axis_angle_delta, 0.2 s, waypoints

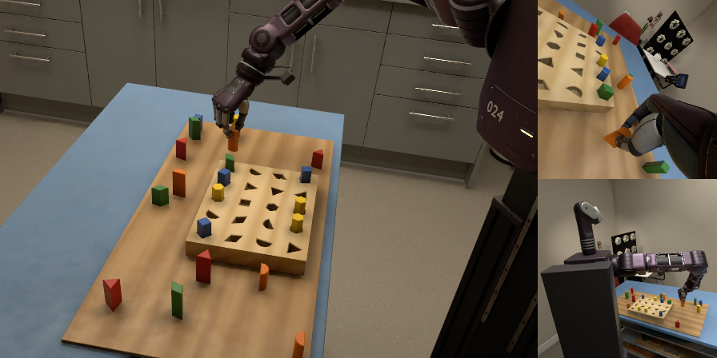R 354 -483 78, -1 0 -100, 93 37 -1, 3, tips 13 26 104, 13 47 105, 6 36 59, -8 34 53, -18 33 48. Base. Camera 676 475 675, -33 -75 -58, -93 35 8

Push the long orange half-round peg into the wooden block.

position: 0.2 3.6 1.5; rotation: 0.02 -0.01 -1.00 3.5; gripper: 0.0; thumb: 0.1 1.3 -0.4; index: 0.2 -1.1 -0.4; middle: 0.0 0.0 -0.2; ring: 0.0 0.0 -0.2; little: 0.0 0.0 -0.2
base: 0.0 0.0 0.0
